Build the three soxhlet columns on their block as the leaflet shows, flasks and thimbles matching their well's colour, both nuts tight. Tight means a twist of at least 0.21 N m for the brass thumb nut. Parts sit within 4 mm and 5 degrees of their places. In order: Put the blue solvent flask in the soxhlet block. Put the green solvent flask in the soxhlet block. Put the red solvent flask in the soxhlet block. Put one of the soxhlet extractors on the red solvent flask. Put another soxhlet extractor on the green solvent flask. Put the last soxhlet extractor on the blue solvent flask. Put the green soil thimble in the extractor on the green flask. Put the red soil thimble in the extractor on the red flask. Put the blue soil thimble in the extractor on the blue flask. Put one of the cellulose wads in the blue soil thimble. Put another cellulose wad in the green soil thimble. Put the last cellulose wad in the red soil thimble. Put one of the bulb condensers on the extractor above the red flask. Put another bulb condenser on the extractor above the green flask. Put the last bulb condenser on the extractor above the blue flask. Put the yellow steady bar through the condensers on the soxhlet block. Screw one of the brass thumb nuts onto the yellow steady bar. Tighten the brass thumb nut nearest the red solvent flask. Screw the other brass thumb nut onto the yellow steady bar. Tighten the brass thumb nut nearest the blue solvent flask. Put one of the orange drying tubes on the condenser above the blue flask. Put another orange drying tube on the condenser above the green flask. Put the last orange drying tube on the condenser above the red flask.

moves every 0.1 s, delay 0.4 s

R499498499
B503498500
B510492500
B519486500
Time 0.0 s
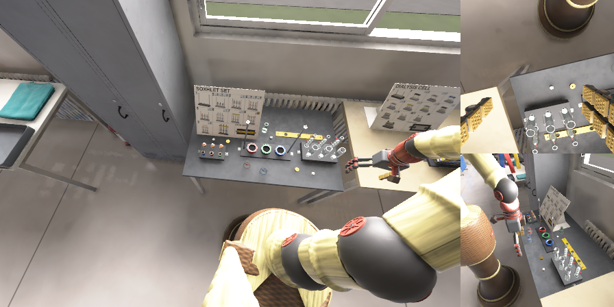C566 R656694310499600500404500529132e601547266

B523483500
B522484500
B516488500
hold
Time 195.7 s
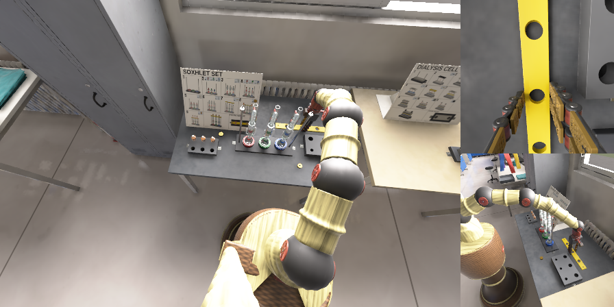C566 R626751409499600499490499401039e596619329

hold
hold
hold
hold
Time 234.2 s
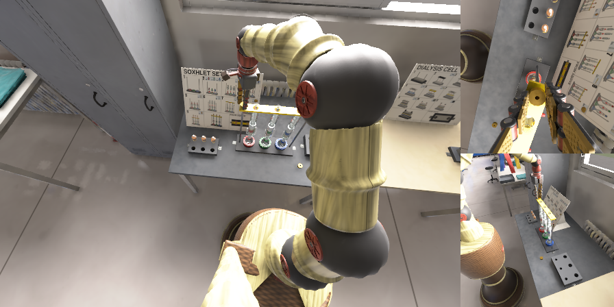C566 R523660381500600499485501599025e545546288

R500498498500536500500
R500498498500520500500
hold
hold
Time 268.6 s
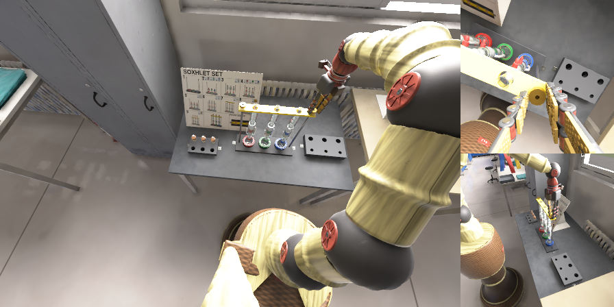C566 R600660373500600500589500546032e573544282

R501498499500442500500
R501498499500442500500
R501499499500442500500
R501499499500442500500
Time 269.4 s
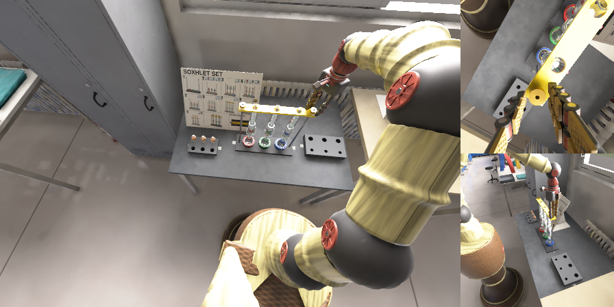C566 R600660374500600500440500580036e573544283

R500499499500442500500
R500499499500442500500
R500498498500442500500
R500498498500442500500
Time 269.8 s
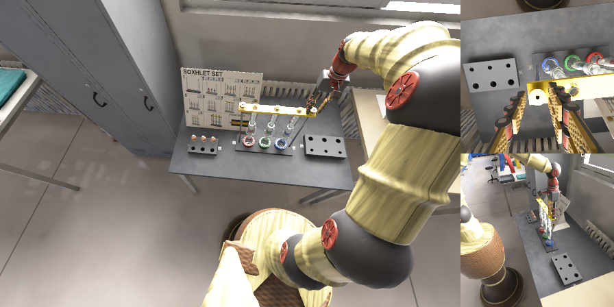C566 R600660374500600500400500506036e573544283

R500498498501442500500
R500498498501442500500
R500498498500442500500
R500499498500442500477
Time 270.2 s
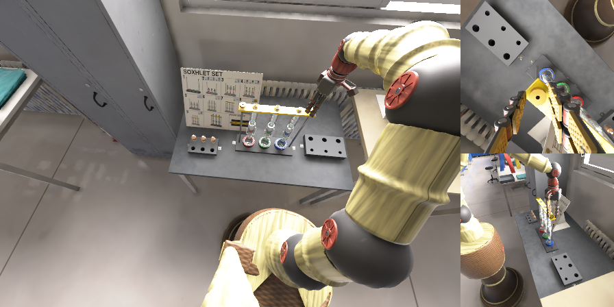C566 R600660374500600499431499427036e573544283

R500499498500442500500
R501498498500444500500
R501498498500453500500
R501499498500467500500
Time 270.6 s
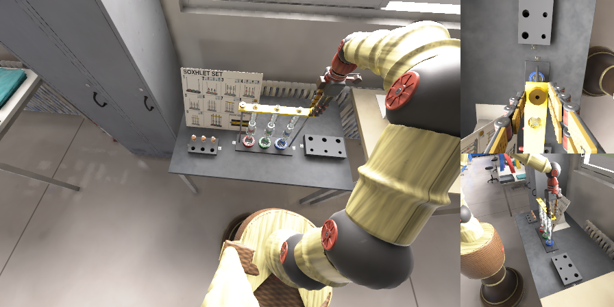C566 R600660374500600500511500401036e573544283

R500499498500494500500
R500499498500520500500
R500499499500541500500
R500499499500553500500
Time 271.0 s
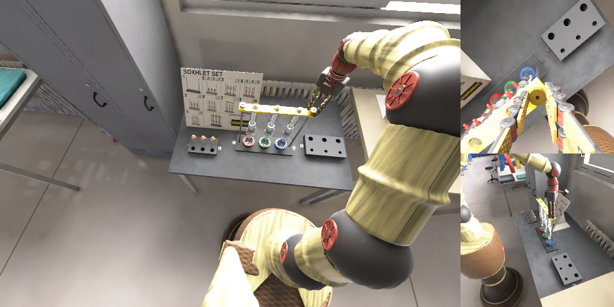C566 R600660373500600499576500435026e573544283

R501499499500557500500
R501499499500558500500
R501499499500558500500
R501499499500558500500
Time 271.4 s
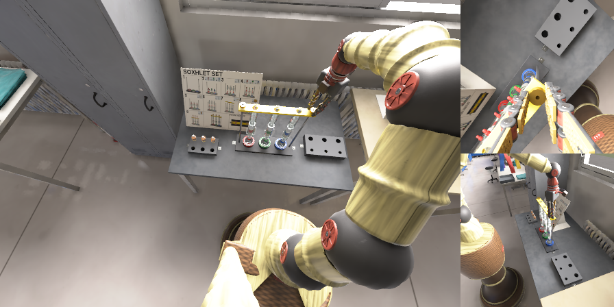C566 R600660374500600499548500412025e573544283

R501499499500558500500
R501499499500558500500
R501499499500558500500
R501499499500558500500
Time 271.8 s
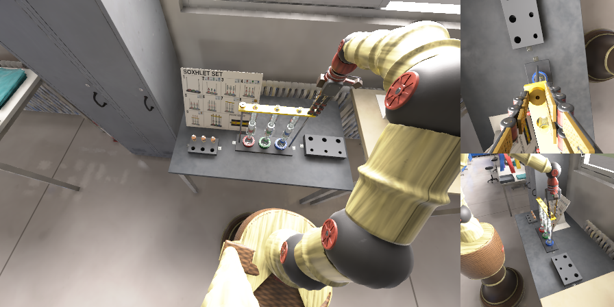C566 R600660374500600499464499407025e573544283

R501499499500558500500
R501499499500558500500
R501499498501558500500
R501499498501558500500
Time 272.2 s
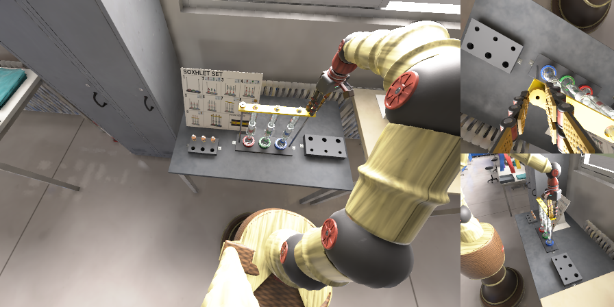C566 R600660374500600499406500467025e573544283

R501499498500558500500
R501499498500559500500
R501499498500559500500
R501499498500558500500
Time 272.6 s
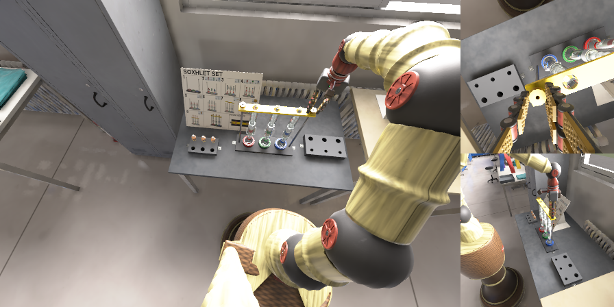C566 R600660374500600500414500551025e573544283

R501499498500558500500
R501499498500558500500
R500499498500558500500
R500499498500558500500
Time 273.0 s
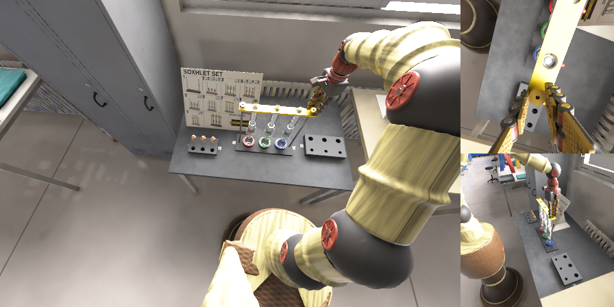C566 R600660374500600500484500599025e573544283

R500499498500558500500
R500499498500556500500
R500499498500547500500
R501499498500536500500
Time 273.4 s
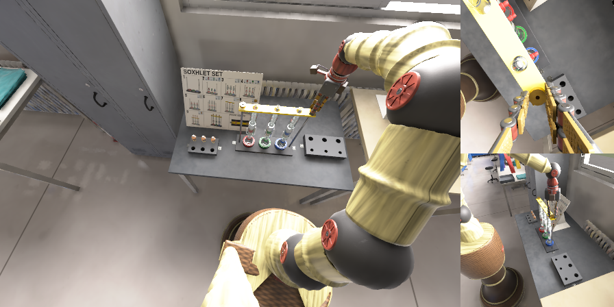C566 R600660373500600500565500576025e573544283

R501499498500520500500
hold
hold
R501499498500487500515
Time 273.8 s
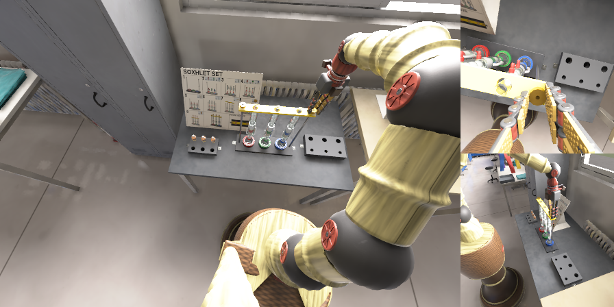C566 R600660373500600500599500511025e573544282

R501499499500472500511
R501499499500457500500
R501499499500447500500
R502499499500443500500
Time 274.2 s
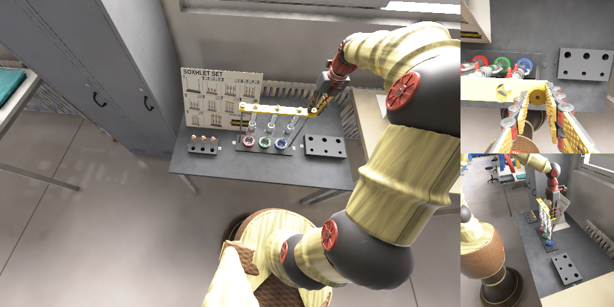C566 R600660373500600500600500502025e573544282

R502498499500442500500
R501497499500442500500
R501498499500442500500
R501498499500442500500
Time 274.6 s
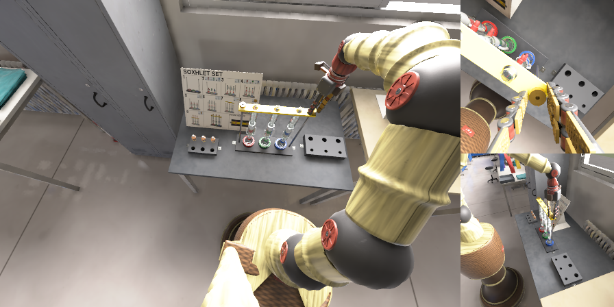C566 R600660373500600499577500564035e573544283

R501498499500442500500
R501498499500442500500
R500499499500442500500
R500499499500442500500
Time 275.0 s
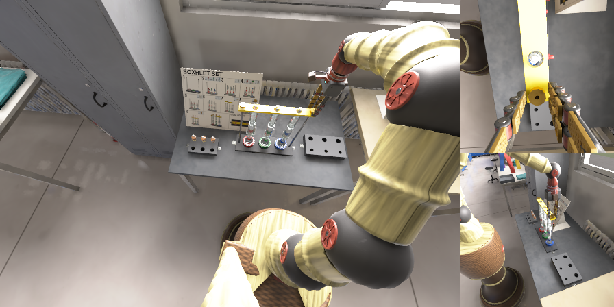C566 R600660373500600499501501600036e573544283

R500498499500442500500
R500498499500442500500
R500498499500442500500
R500499499500442500500
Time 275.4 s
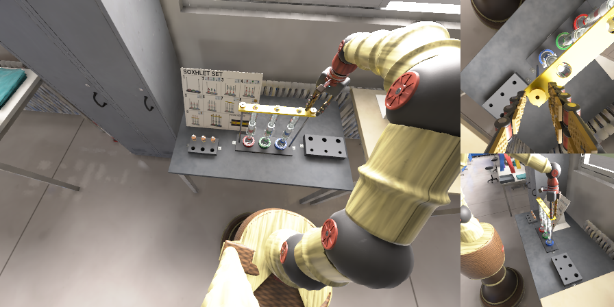C566 R600660374500600500424500565036e573544283

R500499499500442500500
R500498499500442500500
R500498499500442500500
R500498498500442500500
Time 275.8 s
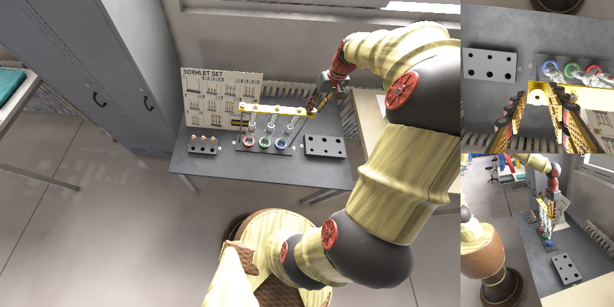C566 R600660374500600500401500484036e573544283

R500499498500442500500
R500498498500442500500
R500498497500442500477
R501498497501442500500
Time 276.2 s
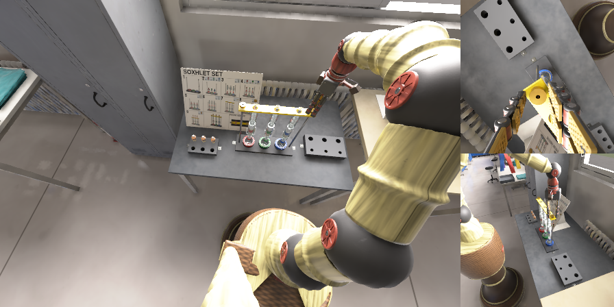C566 R600660374500600500448499414036e573544283

R501499498501444500500
R501499498500453500500
R501499498500467500500
R500498499500494500500
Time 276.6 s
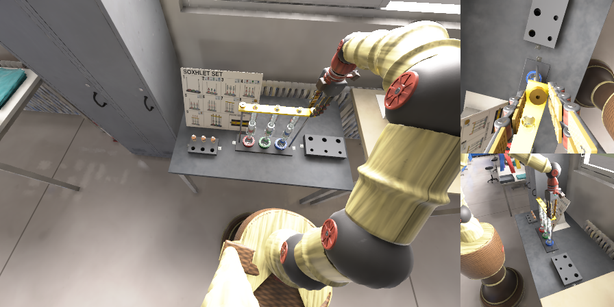C566 R599660373500600499532499405036e573544283

R500498500500520500500
R500498500500541500500
R500498500501554500500
R500498500501558500500
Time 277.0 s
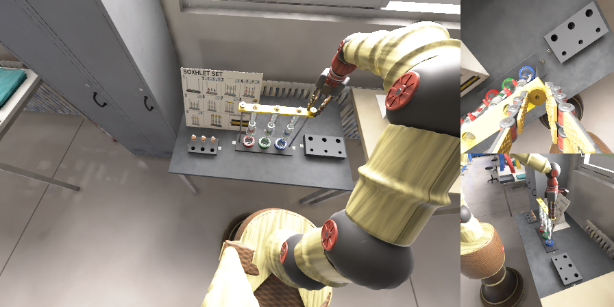C566 R600660373500600500579500439026e573544283

R500498500500559500500
R500498500500559500500
R500498500501559500500
R501498500501559500500
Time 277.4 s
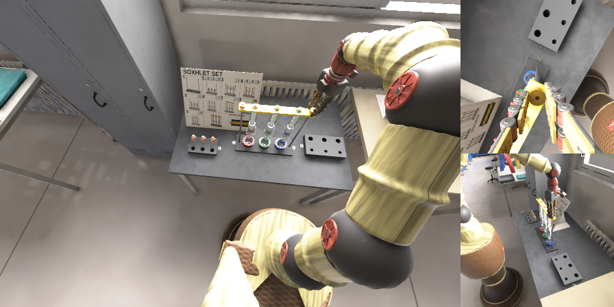C566 R600660374500600500528500404025e573544283

R501498500501559500500
R501498500501559500500
R501498500501559500500
R501498500501559500500
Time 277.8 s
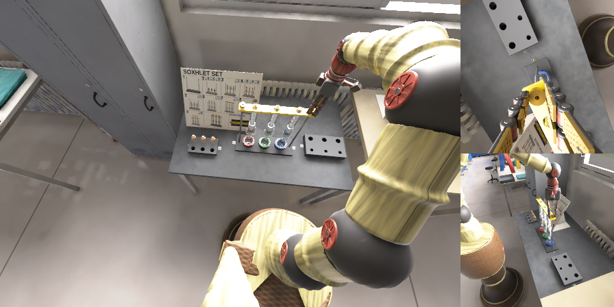C566 R600660374500600499444499417025e573544283

R502498499501559500500
R502498499501559500500
R502498499501559500500
R502498499501559500500
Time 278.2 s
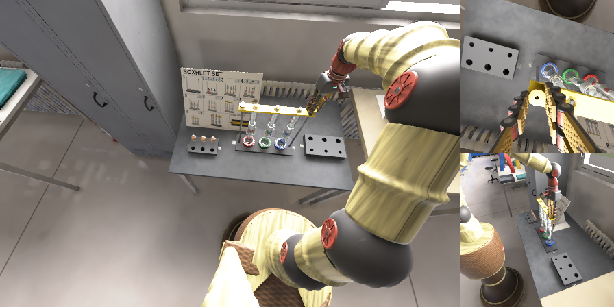C566 R600660374500600499401500489025e573544284

R501498498500559500500
R501498498500559500500
R501498498500559500500
R501498498500558500500
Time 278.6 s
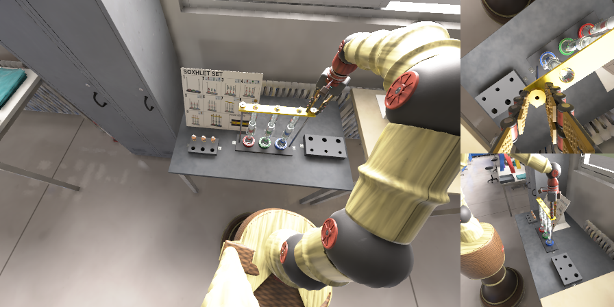C566 R600660374499600499428500570025e574544283

R501498498500556500500
R501498498500548500500
R501498498500536500500
R501498498500520500500
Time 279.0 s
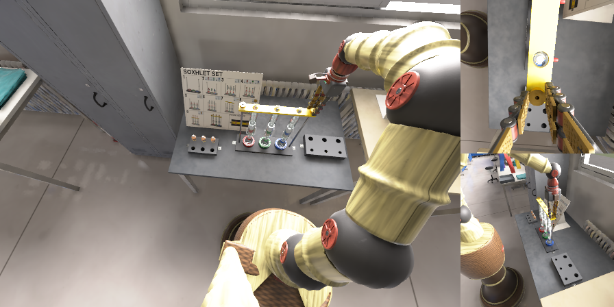C566 R600660373499600500508500600025e573544283

hold
hold
hold
R500498498500515500500
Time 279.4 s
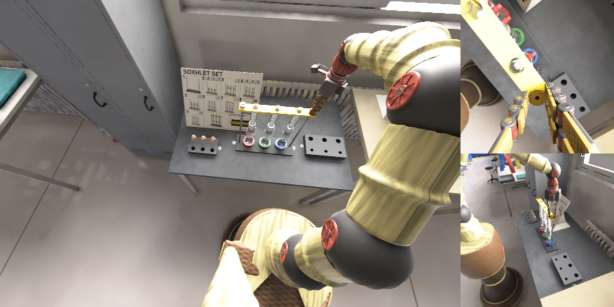C566 R600660373499600500565500576025e573544282

R500498498500531500500
R500498498500537500500
R500498498500537500500
R500498498500537500500
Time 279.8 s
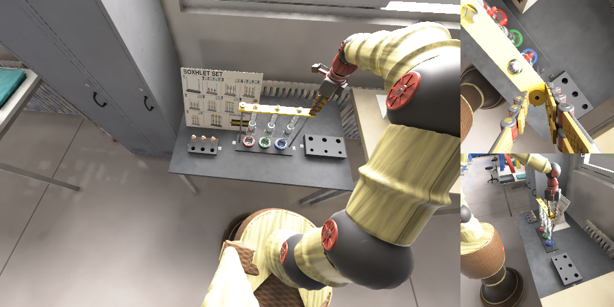C566 R600660373499600500569500573025e573544282

R500498498500535500500
R500498498500522500500
R500498499500509500500
R501498499500495500500
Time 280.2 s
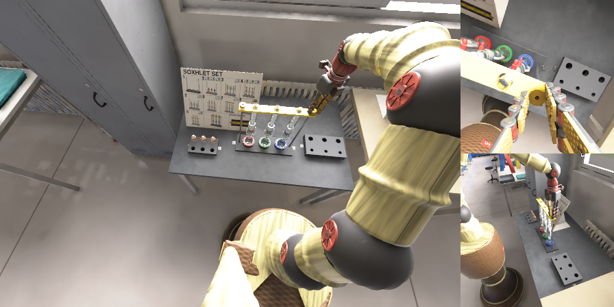C566 R600660373500600500596500527025e573544282

hold
hold
hold
hold
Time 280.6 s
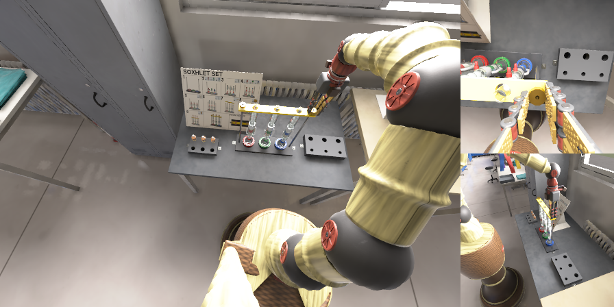C566 R600660373500600500600500501025e573544282

R501498499500499500515
R501498499501499500513
hold
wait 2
R500499498
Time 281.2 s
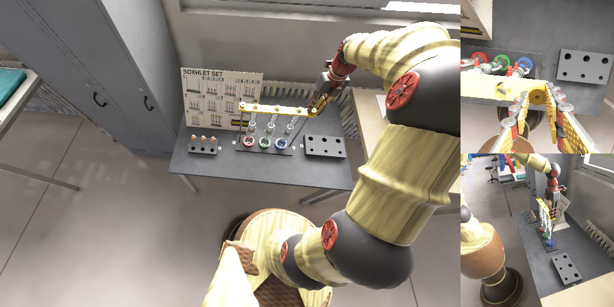C566 R600660373500600500600500506025e573544283

hold
hold
hold
hold
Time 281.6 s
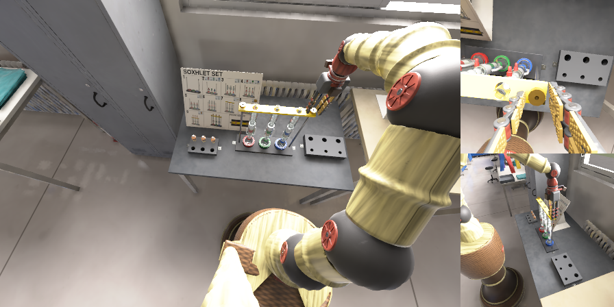C566 R600660373500600500600500506038e573544282

R499486498
R495474497500499500507
R484472493500493500500
R472480487500486500500
R460490484500478500500
R452496482499472500500
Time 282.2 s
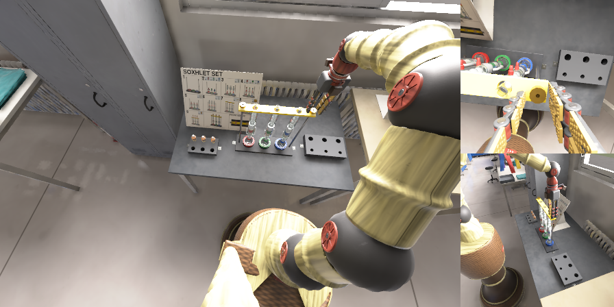C566 R599657373500600500600500507038e572543281

R448500482499468500500
R448500482500467501500
R449503483499468501500
R450506485499468501500
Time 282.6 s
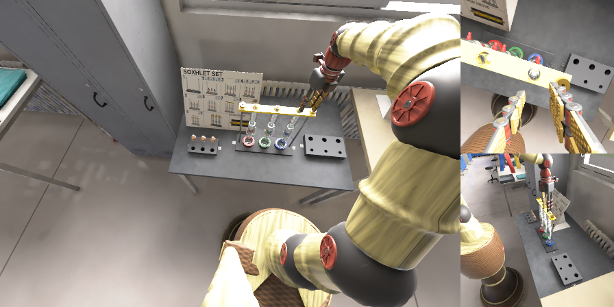C566 R586650368500600501595499531042e567539274

R452516488500467501500
R454525490500467501500
R456531492499468501500
R457532495500468501500
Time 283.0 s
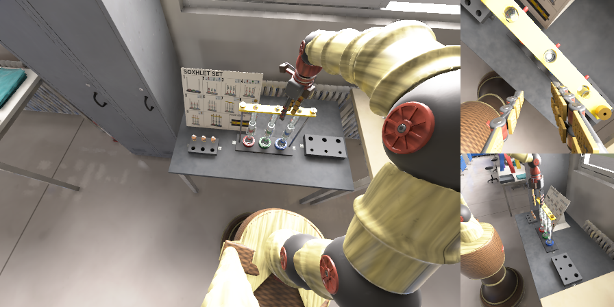C566 R563652361501600500570499572045e560536267

R458533497500468501500
R458533498500467501500
R458533501500467501500
R458533503500468501500
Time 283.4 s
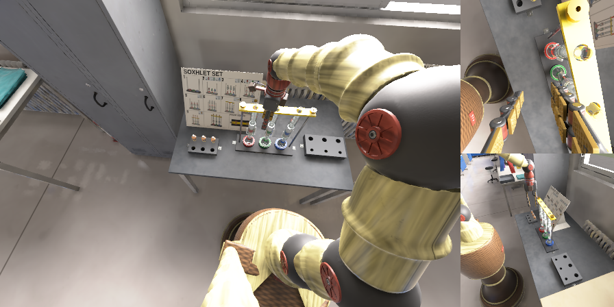C566 R544663358501600500528500596045e554537268

R458533507500468501500
R459533510500468501500
R460533512501468501500
R460533515501467502500
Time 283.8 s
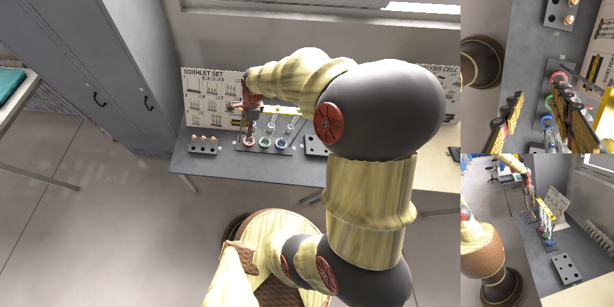C566 R525678358501600499479501598045e547542277

R462533518501467502500
R463533521501468501500
R464533523501468501500
R466533524501468501500
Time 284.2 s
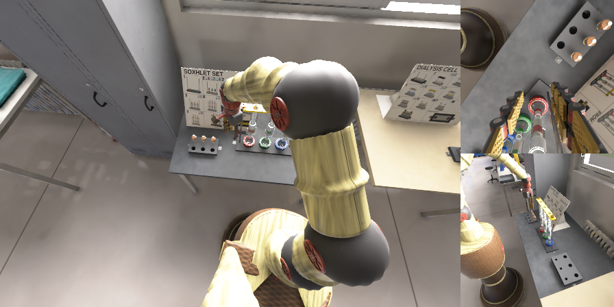C566 R508692362501600499437501577045e537551288

R471533523501470501500
R476532521501475501500
R485528514501485501500
R494523506
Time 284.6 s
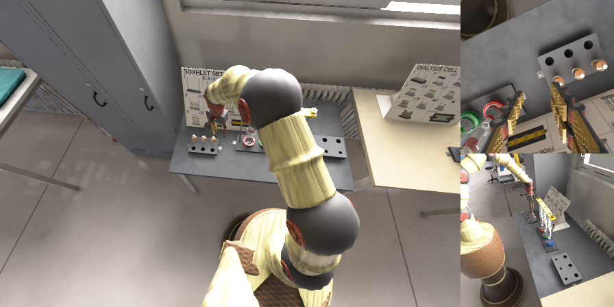C566 R492707371501600499408501539045e527564300

R499513501501499501500
hold
hold
hold
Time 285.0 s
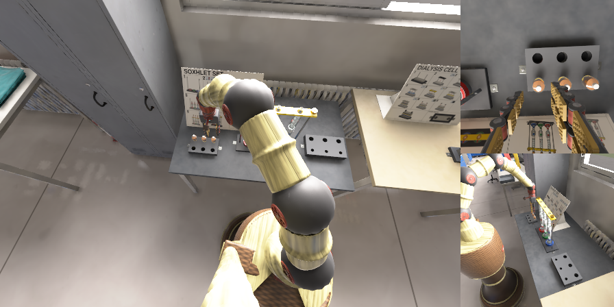C566 R483720379501600499400501509045e519578309

R501510501500501500497
R502522502
R502529501
R501527500
